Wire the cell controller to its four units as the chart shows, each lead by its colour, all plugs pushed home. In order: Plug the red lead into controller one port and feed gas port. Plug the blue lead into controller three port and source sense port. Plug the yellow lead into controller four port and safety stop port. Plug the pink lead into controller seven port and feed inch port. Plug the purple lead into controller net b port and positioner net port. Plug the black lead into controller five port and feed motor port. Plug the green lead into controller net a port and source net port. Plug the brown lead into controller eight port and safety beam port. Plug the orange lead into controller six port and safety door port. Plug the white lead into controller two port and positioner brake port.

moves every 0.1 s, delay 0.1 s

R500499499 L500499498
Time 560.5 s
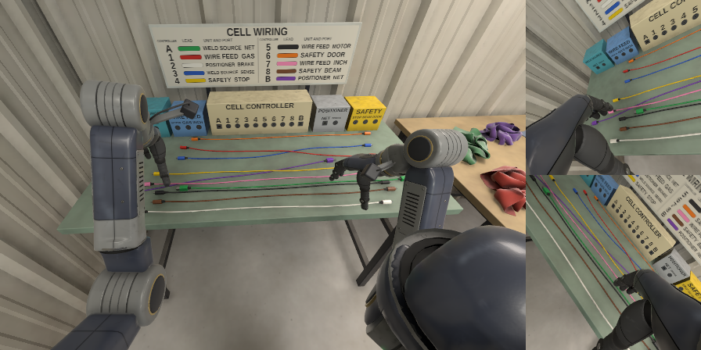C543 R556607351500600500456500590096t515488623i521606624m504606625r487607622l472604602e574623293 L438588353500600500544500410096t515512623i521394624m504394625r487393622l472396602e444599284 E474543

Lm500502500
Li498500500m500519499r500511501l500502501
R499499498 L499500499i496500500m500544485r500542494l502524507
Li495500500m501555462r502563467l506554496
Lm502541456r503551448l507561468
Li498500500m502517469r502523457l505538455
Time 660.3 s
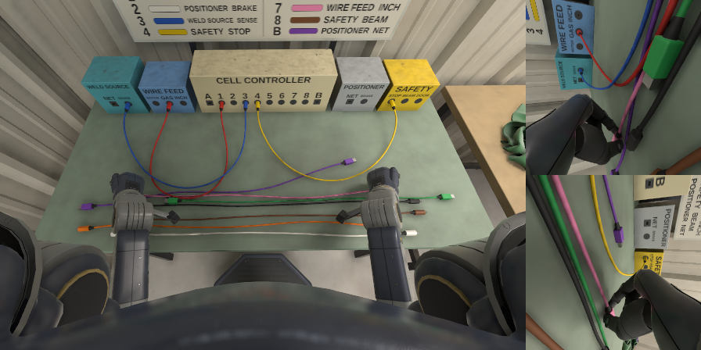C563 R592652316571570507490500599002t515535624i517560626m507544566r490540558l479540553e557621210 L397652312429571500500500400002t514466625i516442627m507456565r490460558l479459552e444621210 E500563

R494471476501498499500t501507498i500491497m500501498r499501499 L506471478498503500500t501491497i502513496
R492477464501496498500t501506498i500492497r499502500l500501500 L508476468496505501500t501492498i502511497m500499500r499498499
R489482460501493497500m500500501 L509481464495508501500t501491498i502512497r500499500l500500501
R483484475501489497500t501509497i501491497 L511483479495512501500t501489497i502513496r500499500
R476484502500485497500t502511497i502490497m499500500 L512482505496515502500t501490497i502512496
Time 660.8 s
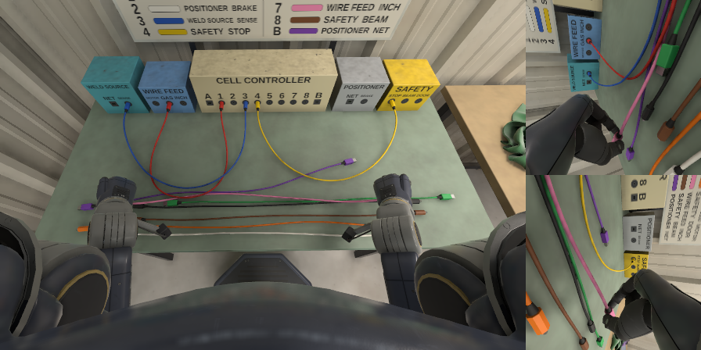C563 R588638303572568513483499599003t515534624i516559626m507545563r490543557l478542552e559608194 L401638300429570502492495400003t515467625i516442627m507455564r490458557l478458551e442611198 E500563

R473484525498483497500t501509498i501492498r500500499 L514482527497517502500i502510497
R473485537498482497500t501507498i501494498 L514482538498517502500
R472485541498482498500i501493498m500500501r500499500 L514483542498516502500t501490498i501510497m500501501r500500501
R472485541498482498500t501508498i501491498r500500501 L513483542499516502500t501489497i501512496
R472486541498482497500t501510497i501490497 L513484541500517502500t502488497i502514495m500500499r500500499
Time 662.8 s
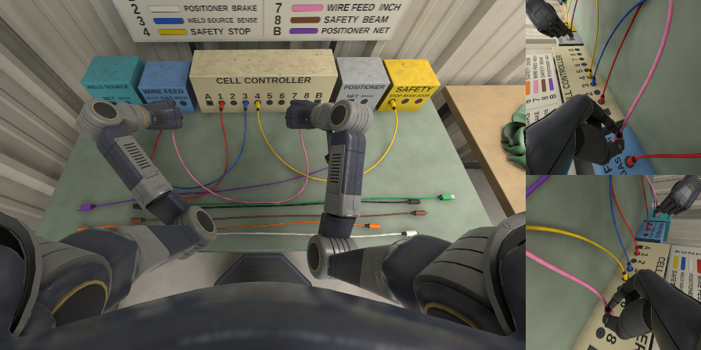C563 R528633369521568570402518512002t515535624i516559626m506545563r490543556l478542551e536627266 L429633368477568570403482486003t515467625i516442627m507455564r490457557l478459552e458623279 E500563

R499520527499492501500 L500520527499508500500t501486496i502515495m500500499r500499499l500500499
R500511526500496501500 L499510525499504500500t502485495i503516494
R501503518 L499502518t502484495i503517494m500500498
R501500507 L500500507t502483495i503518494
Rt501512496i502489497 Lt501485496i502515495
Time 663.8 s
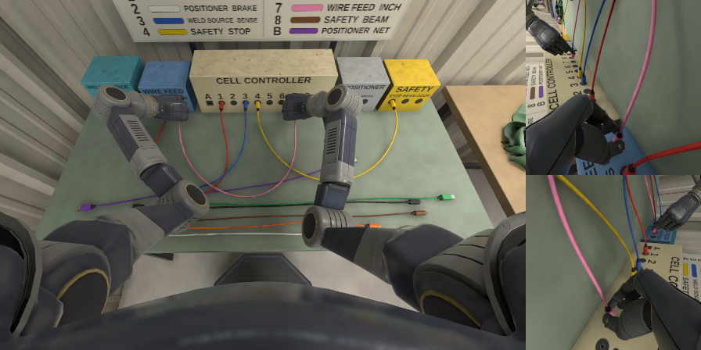C563 R526642383512570571401517499003t516535624i516560626m506545564r490543557l478542551e535622279 L430642382487570571402482499003t515467625i516442627m507455564r490457557l478459551e454617290 E500563

Rt500508498i501491498 L501499499t500489497i501512496m500500501r500500501
R500498502499500500500t501513496i502487496 L502499502500499500500t501485495i502517494
R500498504i502486496m500500499r500501499l500501499 L503499504499498500500t502484495i503518494m500500499r500499499e504496505
R501498505498500500500t501514495i502486495 L502499504499497500500i503517494l500500499
R500499504m500500498 L501498504t501484495m500500498
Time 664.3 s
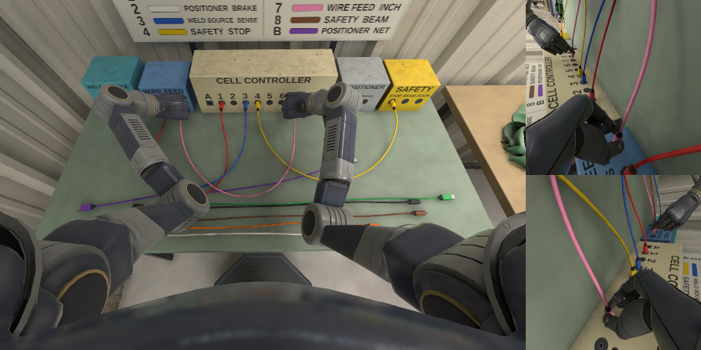C563 R526642384512570570401517499002t515535624i515560626m506545565r490542557l478541552e534621280 L430642384486570570402482498003t515467625i516443627m507455565r490458558l479459552e455617291 E500563

R500498503 L501498503500499500500
R501499502 L500499503
R501499503 L500500503
R500499504 L500499503
R500499504 L500499504t501482494i503518493r499500499
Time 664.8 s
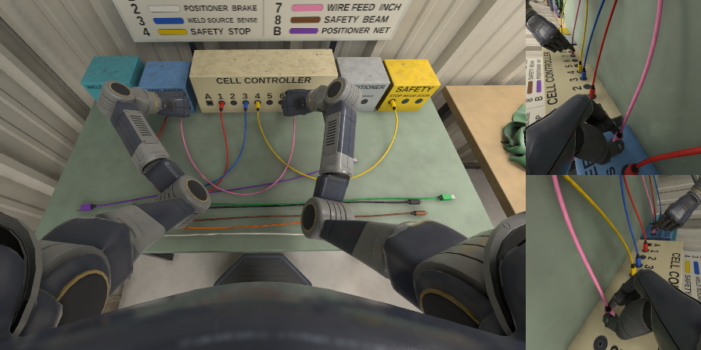C563 R526642387512572569401517499002t515535624i516560626m506545563r490543557l478542551e534620283 L430642386484571569402482496003t515467625i516443627m507455563r490457557l478459551e455615293 E500563

R501500505t501516495i503483494r500500499 L500499505t502479493i504521492
R501500506t501519493i504480492 L500499505t502477491i504524490
R501499506t501521492i504478491 L500499506t502474490i503526488
R501499506t501524490i504475489 L501500506t501471488i500528486
R501500507t500526489i503473488 L501499507t502469487i504531484
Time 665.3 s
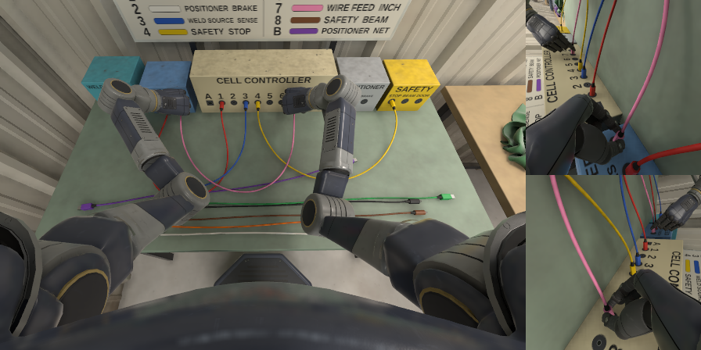C563 R526641389512572569401517499001t517536624i517559626m506545563r490543556l478542551e534619286 L430642388484571569402482496002t516466625i518443627m507455563r490457556l478459551e455615295 E500563

R502500509t500527488i505472487 L500499508
R502499510 L499499509
Lt502469487i506530485
L499499506
hold
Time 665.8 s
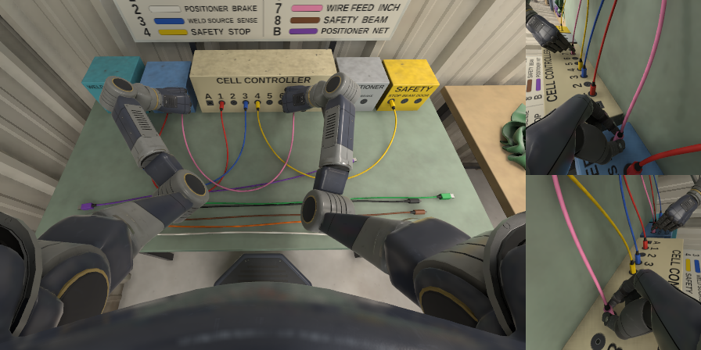C563 R526641391511572568401517498001t517536624i516559626m506545563r490543556l478542551e534618288 L431642390485571569402483496002t516467625i516444626m507455563r490457556l478459551e454614297 E500563

hold
R501500502t500514495i502485495 L500500502t500484495i503516494
R501500499500500500500t499500500i500499500 L500499499500500500500t499500500i500501500
Rt500498500i500501500 Lt500501500i499499500
R501498498t500498500i500502500 L500498498t500502500i499498500
R501487490t500497500i500503500e495501496 L501488490t500503499i499497499
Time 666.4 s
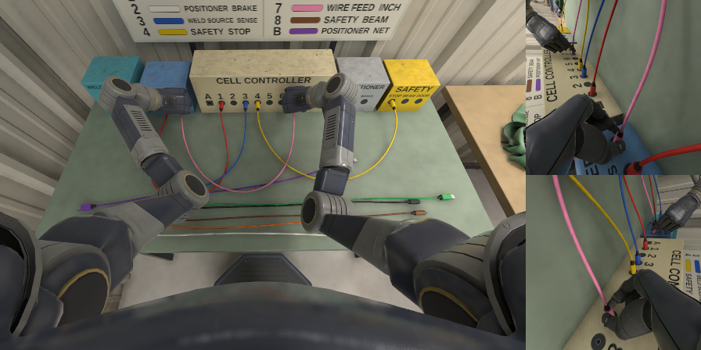C563 R526642389511572568402517498004t517534624i516561626m506545563r490543556l478542551e534618286 L431642388485571568402483496005t516469625i516442627m507455563r490457556l478459551e454614295 E500563

R500476480501502500500t499495500i499505499m500500502r500499502l500500501 L501476480500498500500t500507499i499491498m500500502r500501502l500501502
R500473471501507500500t499495500m500497504r500499504l500500503 L500472471500493500500t499505500m500501505r500502504l500501504
R503476467501512501500m500499507l500499504 L499475467501487499500t499501500i499494500m500501504r500501503l500501503e513511481
R510484469501514502500t499498500m500500504r500499506l501498506 L492484466501484497500i500499500m499501507r500501506l501501505
R518492472501514503500i500499500m500500503l501498504 L483492467501483496500l501501504
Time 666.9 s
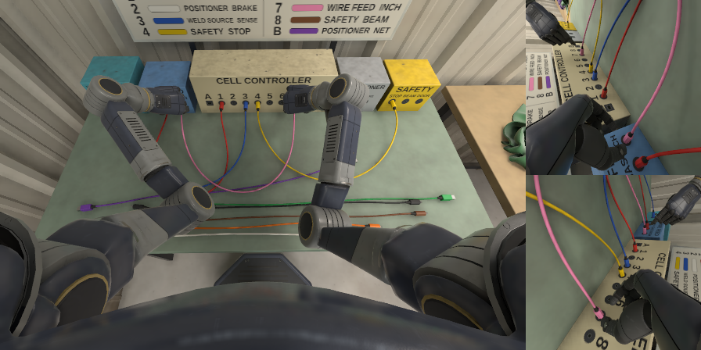C563 R527631378518571568402516508011t516529624i515566625m506542567r490542559l478541554e533622277 L430631377478571567403483485015t516474625i515433625m507456567r490459559l478460554e458618288 E500563

R522497473502514505500m500500502r500499505l501499503 L477497468502482496500m500500505r500501505l501501504
R524500474503513505500m500500502r500500502 L474499467503483496500i500501500r500500502
R526501474504513505500t499500500m500500502r500500502l500500501 L472500466504483496500m500500502r500500502
R527502474504513505500m500500502l500500501 L471501466504483497500e498511470
R527503474504513505500m500500502 L471502467504483497500e497510469
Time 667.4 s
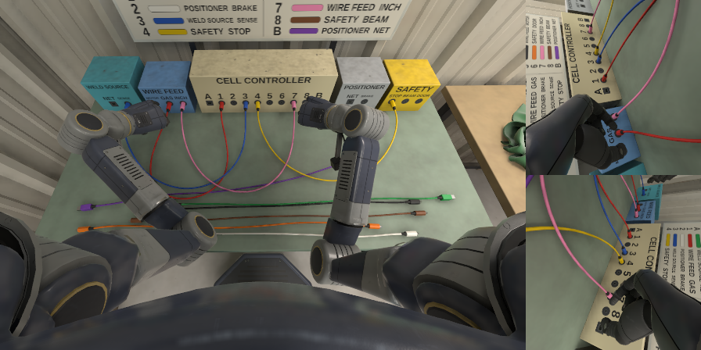C563 R539629363529570565406507534012t516528624i516566625m507543571r490541565l479539559e540629260 L417629359462570560412492453012t515473625i515434625m507457573r490460565l479461559e458626272 E500563

R527503475504513505500m500500502 L471503467504483497500m500499501
R526502476504513505500m500501502 L471503467504482497500
R525502477504513504500 L472503468504482498500
R523504479503514503500 L473503469503483499500
R520505482503514502500 L474503470503482499500
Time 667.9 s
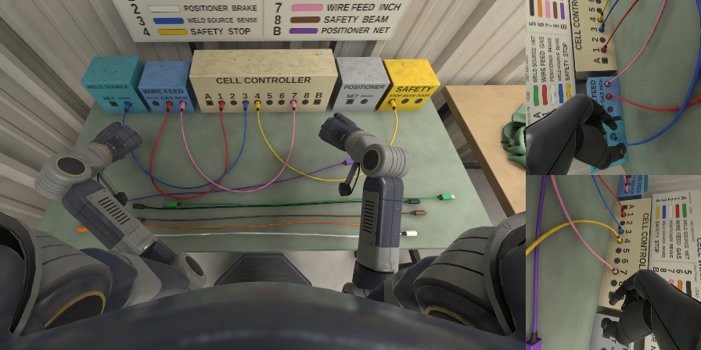C563 R554630350539568562418495557012t515528624i516566625m507543574r490541566l478539559e554630238 L400631341447569550432501426013t515473625i515434625m506456574r490460566l479461559e452631250 E500563

R517504485502514501500 L476503472503482499500
R514504487501515501500 L479504473502483500500
R511505490501516501500 L481505474501482500500
R508506492500516500500 L482505475500482500500
R505506496498516499500 L484506476499482500500
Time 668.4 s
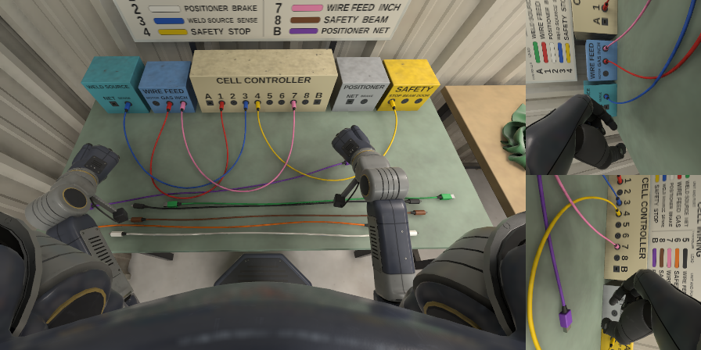C563 R564633342553568551437491577012t515528624i516566625m507543574r490541566l478539559e562627226 L386633325434568532461505408013t515473625i515434625m506456574r490460566l479461559e442627224 E500563

R503506499497516499500 L486506478498482499500
R502505500497516500500 L487506479498482499500
R501506501496517500500 L487507480498482499500
R501506501496516500500 L487506480498483499500
R500505501497515500500 L488505481498484499500
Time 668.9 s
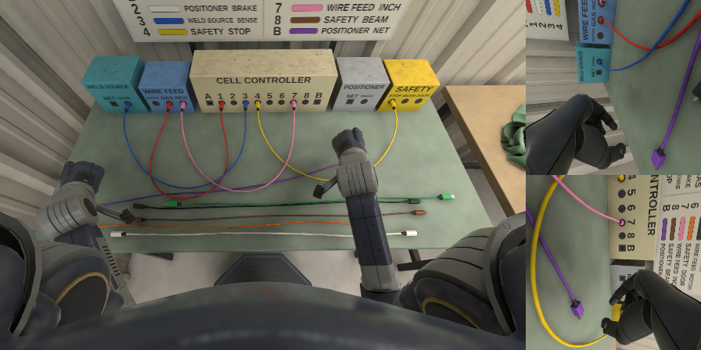C563 R566637340566570528464496593012t515528624i516566625m507544574r490541566l478539559e558629232 L378636312428569506494503400013t515473625i515434625m506456574r490460566l479461559e446625219 E500563

R500503500497512500500 L490505484498486499500
R501502500498509500500 L493504488498489499500
R501502500499505500500 L497501493499494499500
hold
hold
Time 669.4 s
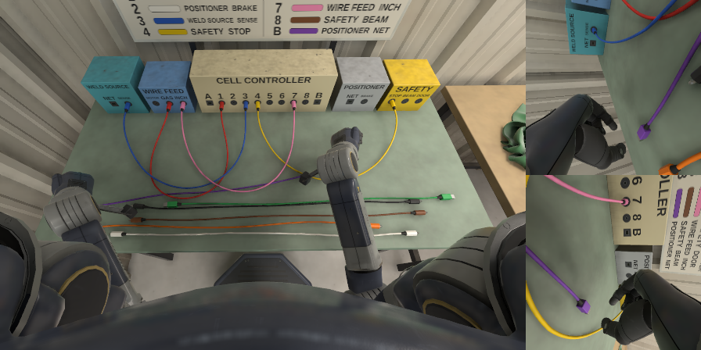C563 R566639340570571512484500599012t515528624i516566625m507544574r490541566l478539559e554631240 L373639304430571488517500401013t515473625i515434625m506456574r490460566l479461559e448626222 E500563

R500499498500500500500
L500500499
R500501499 L500502499
R501512499500496500500 L500512499
R501523498500492500500 L500523499
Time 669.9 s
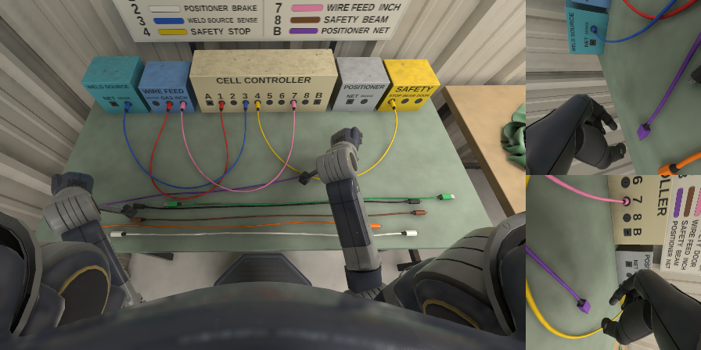C563 R566639340570571511484500599012t515528624i516566625m507543574r490541566l478539559e554631240 L373639304430571488517500401013t515473625i515434625m506456574r490460566l479461559e448626222 E500563

R502525497500493500500 L500526499
R501522498501496500500 L500523499
R501519499 L501519500
R500514499500499500500 L501514500
R500508499 L500507499
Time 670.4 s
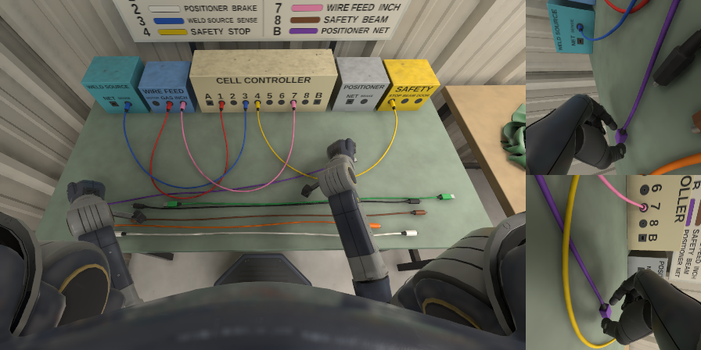C563 R566651340569570518475500597012t515528624i516566625m507544574r490541566l478539559e558629233 L373652304430571488517500401013t515473625i515434625m506456574r490460566l479461559e448625218 E500563

hold
Ri500501500
Rt501503500i500497500 Lt501496500i500504500
Rt500504500i500496500 Lt501495500
Rt501504500 Li501505500
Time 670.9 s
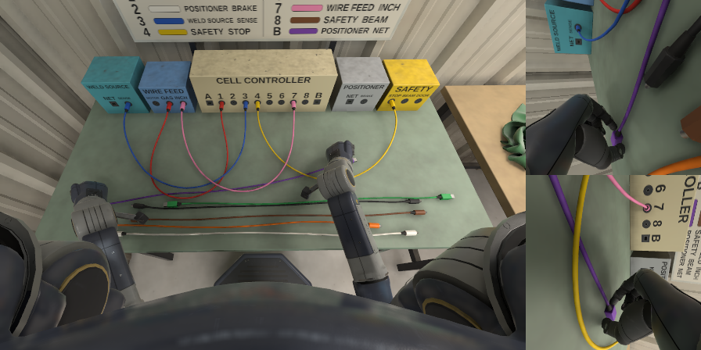C563 R566653340569570519474500597011t514528624i515566625m507544574r490541566l478539559e558629232 L373653304430571488517500401012t514472624i515434625m506456574r490460566l479461559e449625218 E500563

Rt501504500i501495500 Lt501495500i501506500
Rt501503500i501494500 L500503498t501495500i501506500
Rt501504500i501494500 Lt501495500i501507500
Ri501492499 Lt500495500i501509499
Rt500499500i501494499 Lt501496499i501508498
